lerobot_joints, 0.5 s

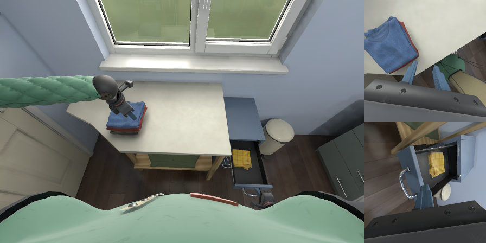R joints -49 23 3 108 2 -14 -68, 276 -437 652, 71 -2 -71, 70 -2 71, 0. L joints 76 64 -102 131 65 -64 24, 554 243 1027, 12 -16 -98, -73 -68 2, 40. Torso joints 893. Base. Head 0 57. Camera 124 1 1639, 54 0 -84, 0 -100 0
{"right_j1.pos": -49.0, "right_j2.pos": 22.5, "right_j3.pos": 3.3, "right_j4.pos": 107.7, "right_j5.pos": 2.1, "right_j6.pos": -14.2, "right_j7.pos": -68.0, "right_grip.pos": 0, "left_j1.pos": 75.7, "left_j2.pos": 64.4, "left_j3.pos": -102.0, "left_j4.pos": 130.8, "left_j5.pos": 64.6, "left_j6.pos": -64.4, "left_j7.pos": 24.1, "left_grip.pos": 36, "t1.pos": 893.3, "forward.pos": 0.0, "left.pos": 0.0, "turn_left.pos": 0.0, "pan.pos": -0.1, "tilt.pos": 57.3}

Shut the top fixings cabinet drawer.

{"right_j1.pos": -45.9, "right_j2.pos": 17.4, "right_j3.pos": 4.0, "right_j4.pos": 98.1, "right_j5.pos": -1.7, "right_j6.pos": -0.8, "right_j7.pos": -69.5, "right_grip.pos": 0, "left_j1.pos": 75.7, "left_j2.pos": 64.4, "left_j3.pos": -102.0, "left_j4.pos": 130.8, "left_j5.pos": 64.6, "left_j6.pos": -64.4, "left_j7.pos": 24.1, "left_grip.pos": 36, "t1.pos": 893.3, "forward.pos": 0.1, "left.pos": -0.1, "turn_left.pos": 0.0, "pan.pos": 0.0, "tilt.pos": 57.3}
